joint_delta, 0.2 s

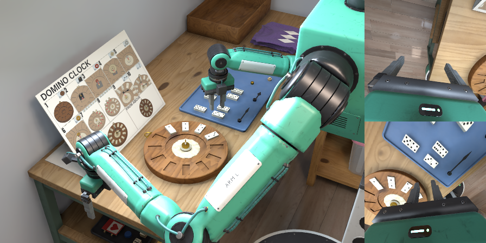R joints 18 23 -33 104 30 -105 79, 496 -182 100, 0 0 -100, -66 -75 0, 31. L joints 26 42 -28 89 48 -95 20, 575 401 122, 0 0 -100, 0 -100 0, 110. Torso joints 776. Base. Camera -80 1058 1155, 39 -66 -64, -87 -49 -2

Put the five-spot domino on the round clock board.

R523554467486553541315503 B500500500
